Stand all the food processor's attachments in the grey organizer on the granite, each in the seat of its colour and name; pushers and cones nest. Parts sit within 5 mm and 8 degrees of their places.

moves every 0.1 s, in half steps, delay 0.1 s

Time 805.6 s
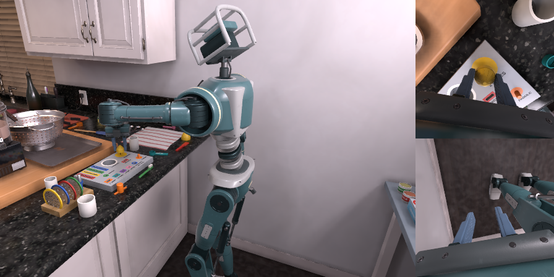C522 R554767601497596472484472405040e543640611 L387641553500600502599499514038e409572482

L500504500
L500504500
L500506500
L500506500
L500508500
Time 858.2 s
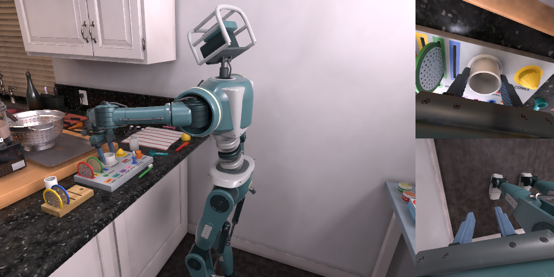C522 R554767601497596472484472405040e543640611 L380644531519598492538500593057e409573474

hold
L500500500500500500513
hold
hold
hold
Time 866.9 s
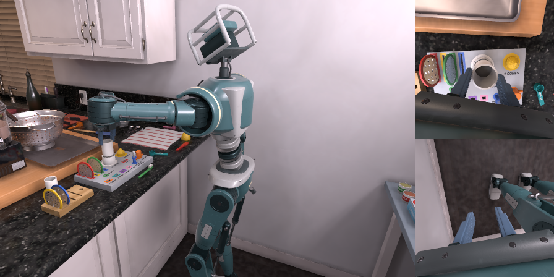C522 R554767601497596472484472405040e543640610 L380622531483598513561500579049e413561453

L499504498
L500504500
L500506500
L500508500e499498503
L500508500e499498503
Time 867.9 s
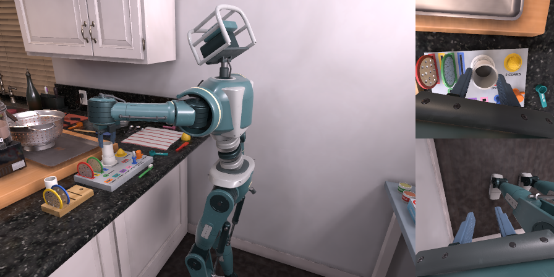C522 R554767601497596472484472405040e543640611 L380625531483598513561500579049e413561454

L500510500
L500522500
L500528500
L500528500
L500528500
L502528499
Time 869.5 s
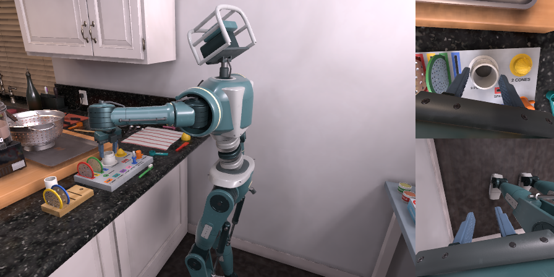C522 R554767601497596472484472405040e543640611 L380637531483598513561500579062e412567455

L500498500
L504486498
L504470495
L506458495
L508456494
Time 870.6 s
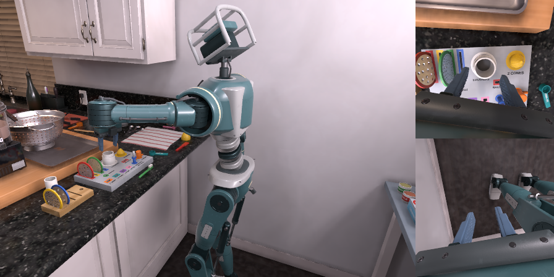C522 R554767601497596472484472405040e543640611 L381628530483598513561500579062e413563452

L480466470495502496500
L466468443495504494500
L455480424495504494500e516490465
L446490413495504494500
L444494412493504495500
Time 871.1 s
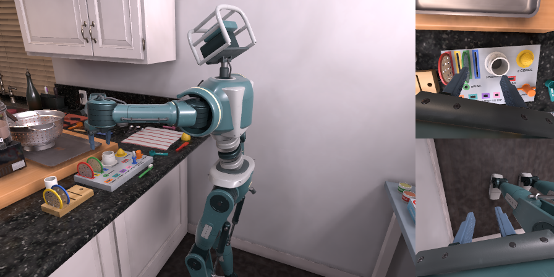C522 R554767601497596472484472405040e543640611 L375622519487599511563500578065e415561447

L443498410493504495500
L445500409495504496500
L444502408495504496500
L444502408493504495500
L444504412493504495500
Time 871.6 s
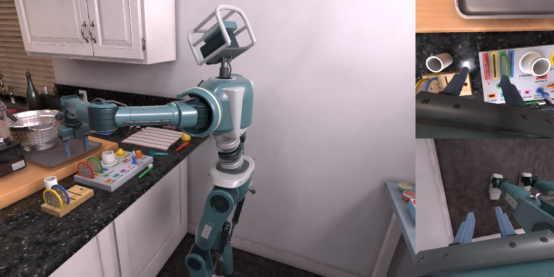C522 R554767601497596472484472405040e543640611 L361621495493600506566500575065e418562440

L445508416495504496500
L452514424495504496500e490500516
L460522435494504496500e488506520
L473528456494504496500e491512518
L485534474e492514515
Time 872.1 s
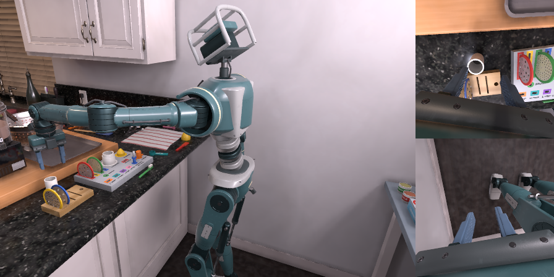C522 R554767601497596472484472405040e543640611 L348624474498600502568500573065e417564443

L493522490
L499508498
hold
hold
L502514499499500498500
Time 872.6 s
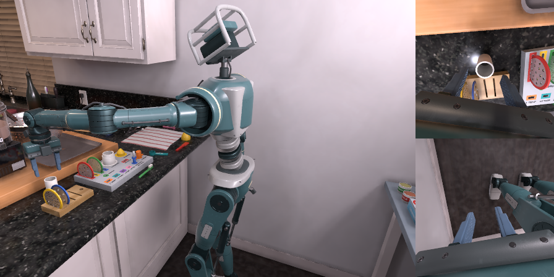C522 R554767601497596472484472405040e543640611 L346629470500600500569500572065e416566444

L504530498
L502538499
L500534500
L500526500
L500520500
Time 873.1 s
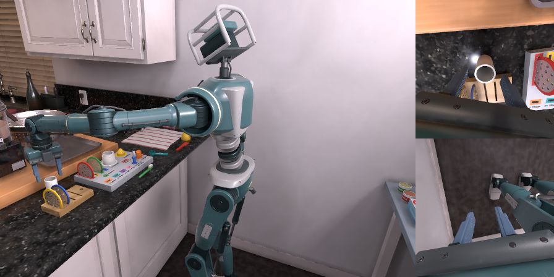C522 R554767601497596472484472405040e543640611 L346635470501600500569500572065e415568445

L500510500
L500504500
hold
L500500500500500500470
hold
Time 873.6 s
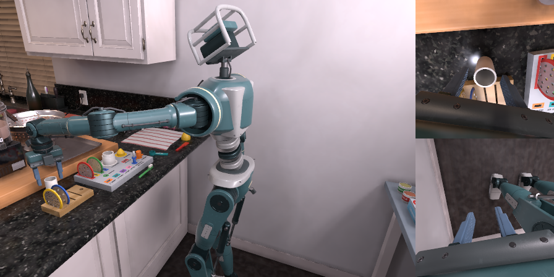C522 R554767601497596472484472405040e543640611 L346638470500600500569500572064e415570446

hold
hold
hold
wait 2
L502500499500500500492
hold
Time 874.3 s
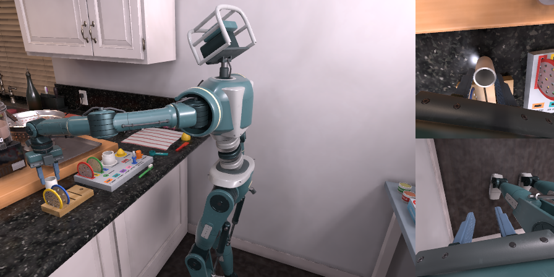C522 R554767601497596472484472405040e543640611 L346638470500600500569500572041e415570446

hold
hold
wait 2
L498480501
L498456501500502500500
L502430504
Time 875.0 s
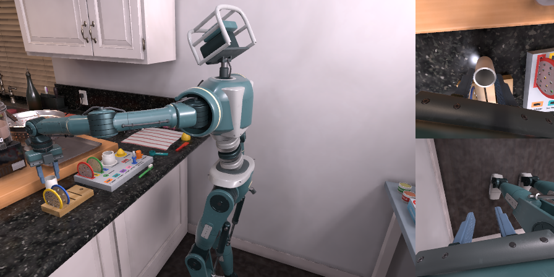C522 R554767601497596472484472405040e543640611 L346636470501600500569500572041e416569445

L505416509500504500500
L513408525500508500500
L525408544500512500500
L538424566500514500500
L547444584500514500500
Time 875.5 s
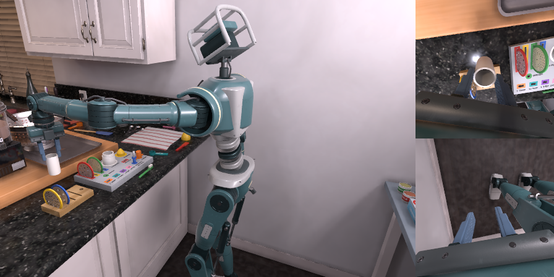C522 R554767601497596472484472405040e543640611 L350613477500600500574500567041e417561443

L553466594499516498500e497476515
L556478597499516498500
L557488599499516498500
L557492599502516499500
L556498601502516499500
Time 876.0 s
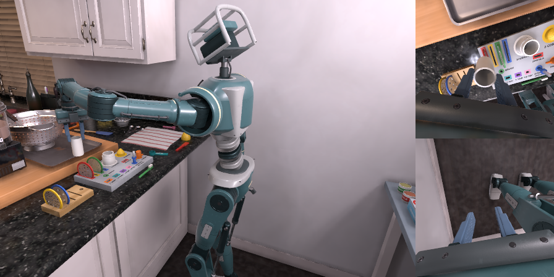C522 R554767601497596472484472405040e543640610 L364606502500600499583501556041e416555447

L556502600500516500500
L556508595500516500500
L551514586500516500500e487494549
L539526568502516499500
L526536547502514499500
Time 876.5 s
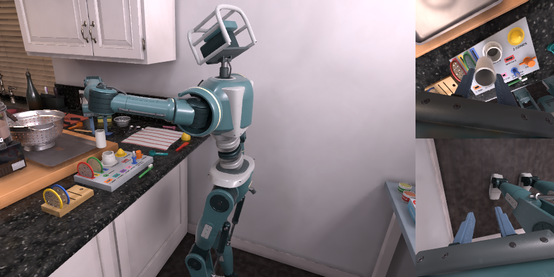C522 R554767601497596472484472405040e543640610 L378609528499600499591501542041e411554461

L514540522
L504534507
L500520500500500500500
hold
hold
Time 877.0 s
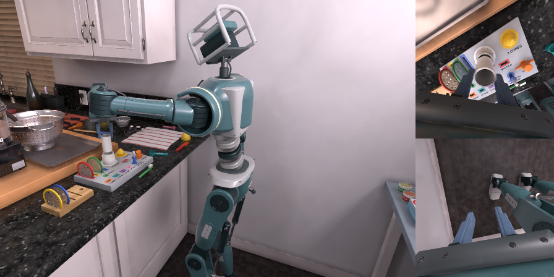C522 R554767601497596472484472405040e543640610 L380616531500600499592500539041e411557463

hold
L500502500
L498504501
L499506503
L500506500
L500506500
L500504500
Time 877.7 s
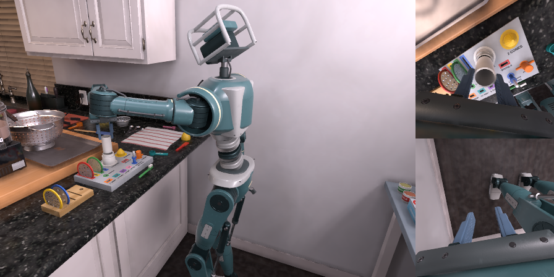C522 R554767601497596472484472405040e543640610 L380617531500600499592500539041e410558463

L500502500
hold
hold
L500502500
L500504500
L500504500
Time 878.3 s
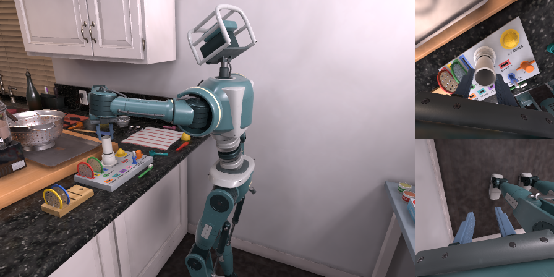C522 R554767601497596472484472405040e543640610 L380618531500600499592500539041e410558463

L500504500
L500506500
L500508500
L500508500
L500508500
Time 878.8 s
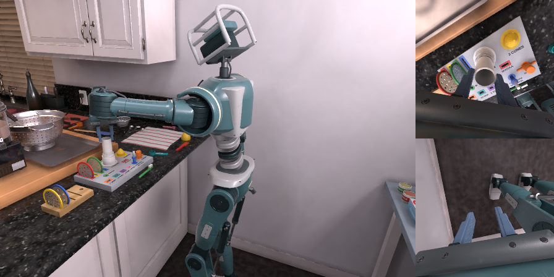C522 R554767601497596472484472405040e543640610 L380619531500600499592500539041e410559463

hold
hold
hold
L500510500
L500522500
L500528500
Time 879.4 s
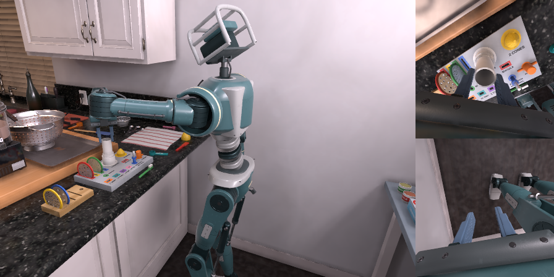C522 R554767601497596472484472405040e543640610 L380621531500600499592500539041e410560463

L501524502
L500524500
L502526499
L500526500
L500526500
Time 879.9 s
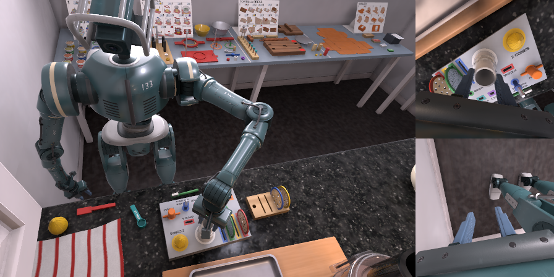C547 R360834421523596516583472548040e360707407 L524695331501600500412500547041e558629396

L500526500
L500524500
L500518500
L500510500
L500504500
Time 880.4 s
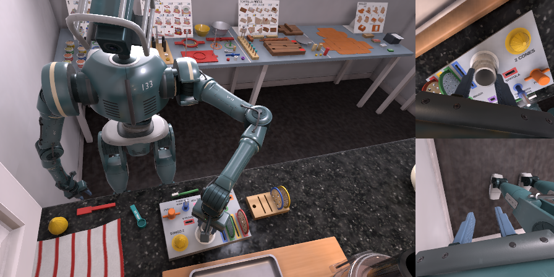C547 R360834421523596516583472548040e360707407 L524701331501600500412500547041e557632396

hold
hold
L500500500500500500512
hold
hold
hold
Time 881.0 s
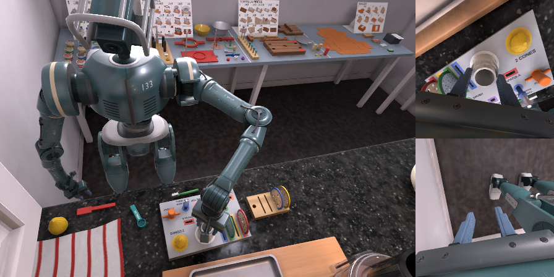C547 R360834421523596516583472548040e360707407 L524701331501600500412500547053e557633396

L500492500
L500478500
L500462500
L500454500
L500460500
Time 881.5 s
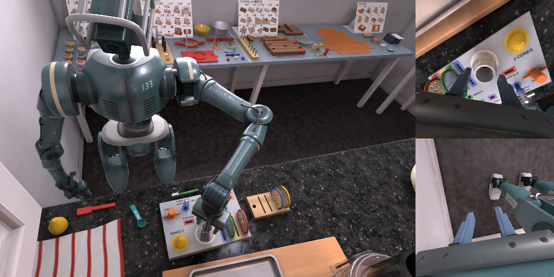C547 R360834421523596516583472548040e360707407 L524697331501600500412500547053e558631396

hold
L500496500
L500500500
hold
L509490504500496500463
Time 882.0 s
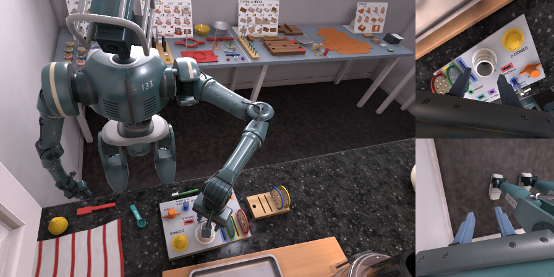C547 R360834421523596516583472548040e360707407 L524692331501600500412500547053e558629397

L528472512500486500500e514480521
L552466525500478500500
L576474537500474500500
L595486545500474500500
L602490548500474500500
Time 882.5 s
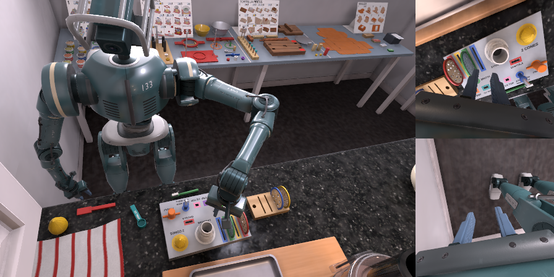C547 R360834421523596516583472548040e359707407 L537686337501600500405501532020e563626404

L602494550500474500500
L602496550500476500500
L604500551500476500500
L604500549500476500500
L604502549500476500500e515500554
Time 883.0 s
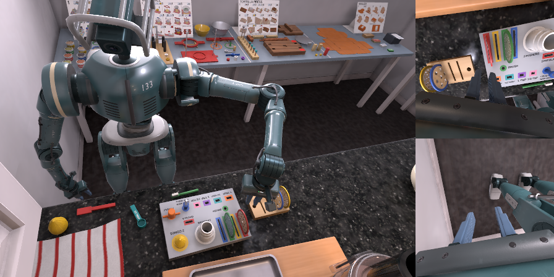C547 R360834421523596515583472548040e359707407 L564685350500600500400500510016e572628423

L602502548500476500500e512502550
L602504548500476500500e509506543
L602508548500476498500
L594510547500476498500
L583516542500476500500
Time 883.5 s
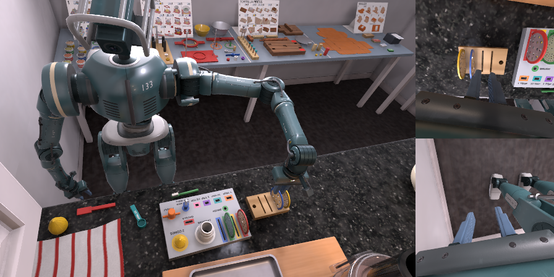C547 R360834421523596516583472548040e359707407 L590686364500600500401500488016e575629436

L565524530500478500500
L543532519500482500500
L523528509500488500500
L509516504500494498500
L502504500500498498500
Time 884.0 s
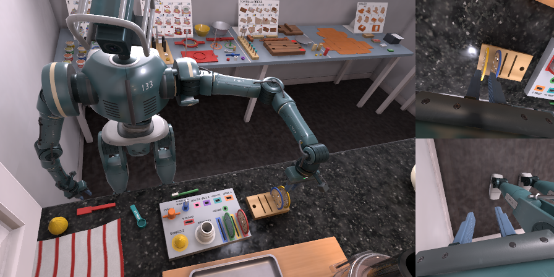C547 R360834421523596516583472548040e359707407 L603693370499600500404499472016e576632439

hold
hold
L497516503
L495532505
L497542503
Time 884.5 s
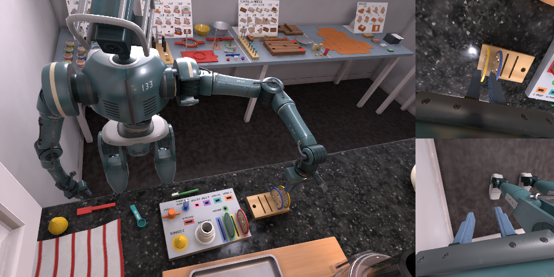C547 R360834421523596516583472548040e359707407 L603695370500600500404500472016e576632440

L500540502
L500534500
L498524500
L498512500
hold
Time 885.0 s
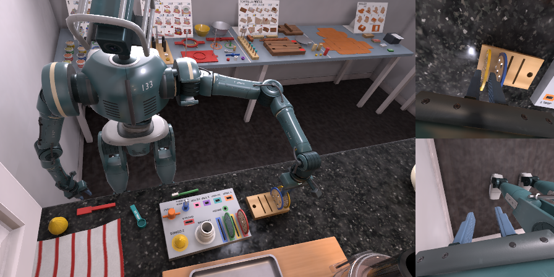C547 R360834421523596516583472548040e359707407 L602703371500600500404500472016e576634439

L500500500
L500500500500500500484
hold
hold
hold
hold
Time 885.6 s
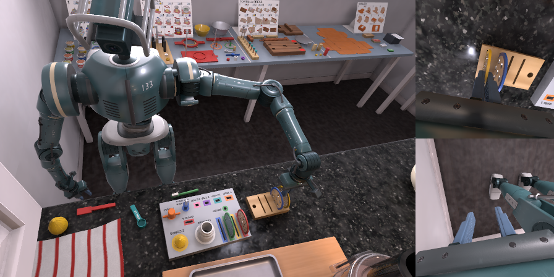C547 R360834421523596516583472548040e359707407 L602703371500600500404500472003e576635439

hold
L500480500
L500460500
L498436500
L496420499
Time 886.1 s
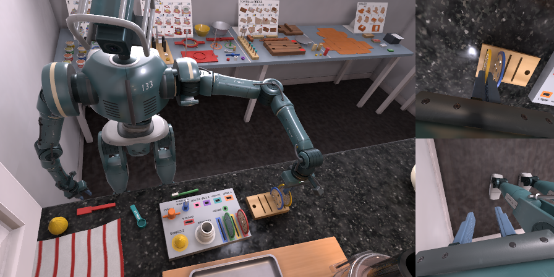C547 R360834421523596516583472548040e359707407 L602698371500600500404500472003e576634440

L493406494
L482402488e498470491
L460410475
L438424462
L422448453502500500500
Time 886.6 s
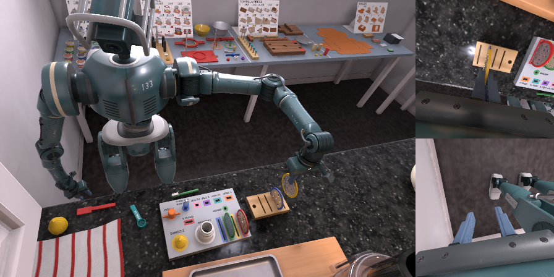C547 R360834421523596516583472548040e360707407 L596674367500600500404500472003e576628439

L413466449
L409484446
L405494445
L406504443e483484445
L407514445502500500500
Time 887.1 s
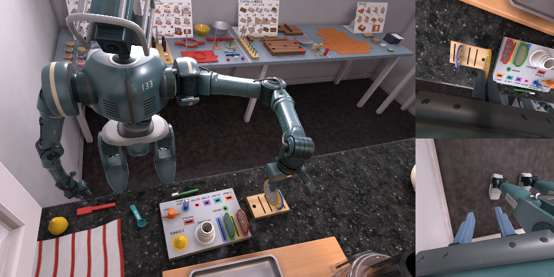C547 R360834421523596516583472548040e360707407 L573668353500600500404500471003e573624428

L413530449
L420548452
L442566465
L462580478
L482578490
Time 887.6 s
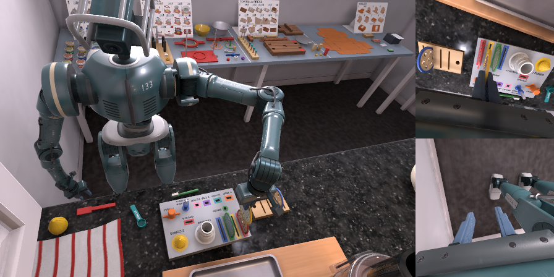C547 R360834421523596516583472548040e359707407 L553682340500600502404501472003e568626413

L493566496
L498550500
L500536500
L500520500
hold
